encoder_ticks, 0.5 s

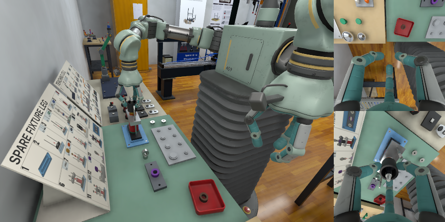R joints 100 28 -103 94 -112 97 36, 522 -127 176, 0 0 -100, -100 1 0, 38, tips 0 -28 146, 24 13 146, -22 13 146. L joints 131 73 -112 127 -111 120 -48, 339 356 290, -1 0 -100, 49 -87 0, 29, tips 0 23 146, 20 -11 146, -20 -11 146. Torso joints 360. Base. Camera 630 490 505, -35 -79 -51, -92 38 4
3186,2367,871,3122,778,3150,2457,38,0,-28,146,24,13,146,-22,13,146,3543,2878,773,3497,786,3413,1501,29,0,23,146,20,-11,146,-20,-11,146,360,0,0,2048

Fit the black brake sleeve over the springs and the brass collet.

3167,2369,870,3120,772,3134,2462,23,0,-19,143,12,7,141,-13,6,142,3543,2878,773,3497,786,3413,1501,29,0,22,146,20,-12,146,-20,-11,146,360,0,0,2048
